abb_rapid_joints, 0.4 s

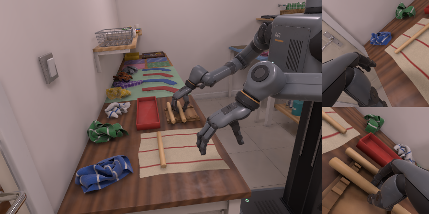R joints 1 55 -30 122 19 -61 49, 508 -256 832, 1 -1 -100, 100 3 1, 17, tips 17 30 124, 25 63 124, 6 63 124, -14 63 121. L joints -5 88 -13 144 41 -62 64, 456 269 962, -1 1 -100, -100 1 1, 96, tips 17 13 122, 29 -106 123, 6 -107 125, -18 -107 121. Torso joints 662. Base. Camera 632 783 1325, -1 -91 -41, -100 5 -8
T_ROB_R: MoveAbsJ [1.4,55.4,-30.2,122.0,18.9,-61.4,48.9], vmax, fine, tool0;
T_ROB_R: g_MoveTo 16.7;
T_ROB_R: Set_thumb [16.6,30.1,123.7];
T_ROB_R: Set_index [25.0,63.3,124.5];
T_ROB_R: Set_middle [5.6,63.4,124.4];
T_ROB_R: Set_ring [-14.0,62.9,121.4];
T_ROB_L: MoveAbsJ [-5.2,88.1,-13.4,143.9,40.8,-61.6,64.2], vmax, fine, tool0;
T_ROB_L: g_MoveTo 96.0;
T_ROB_L: Set_thumb [16.9,12.7,122.0];
T_ROB_L: Set_index [29.1,-106.0,123.5];
T_ROB_L: Set_middle [5.6,-106.9,124.6];
T_ROB_L: Set_ring [-18.0,-107.0,121.0];
Set_torso [662.4];
Set_base [0.0,0.0,0.0];

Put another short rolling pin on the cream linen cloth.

T_ROB_R: MoveAbsJ [1.8,57.1,-27.5,125.8,22.2,-65.0,49.2], vmax, fine, tool0;
T_ROB_R: g_MoveTo 2.2;
T_ROB_R: Set_thumb [17.8,46.0,119.4];
T_ROB_R: Set_index [24.0,55.6,122.1];
T_ROB_R: Set_middle [5.6,58.5,122.7];
T_ROB_R: Set_ring [-14.0,59.4,120.5];
